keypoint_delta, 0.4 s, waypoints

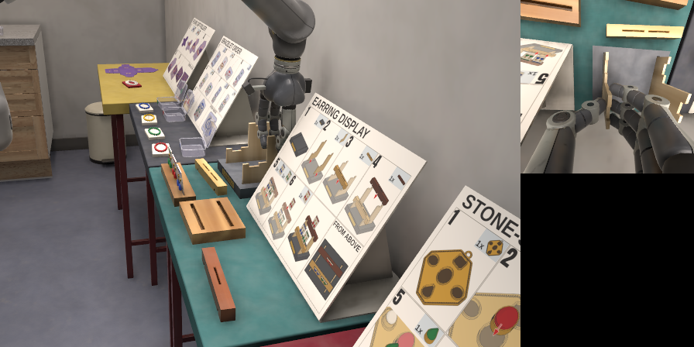R 60 410 1191, -4 99 9, -34 -10 93, 1, tips 0 -13 176, 30 12 178, 0 11 178, -30 12 178. Base. Camera 1338, 1 38 92, 100 -4 0

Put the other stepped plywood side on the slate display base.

R500509500500500503503501495t500510496i500496499m500495498r500497499
